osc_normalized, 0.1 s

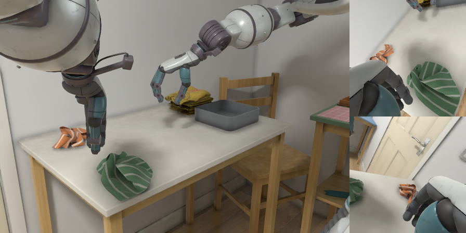R 565 -41 172, 13 10 -99, 75 65 17, 36, tips 21 30 153, 30 86 154, 6 86 155. L 464 339 156, -10 9 -99, -76 64 13, 36, tips 21 -30 153, 30 -86 155, 6 -86 154. Camera -117 753 439, 61 -73 -30, -77 -64 0

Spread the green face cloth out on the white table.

[-0.011, 0.058, -0.029, 0.034, -0.042, 0.104, 0.39, 0.000, 0.000, 0.000, 0.000, 0.000, 0.000, 0.000, 0.000, 0.000, 0.000, 0.000, 0.000, 0.000, 0.000, 0.000, 0.40, 0.000, 0.000, 0.000, 0.000, 0.000, 0.000, 0.000, 0.000, 0.000]
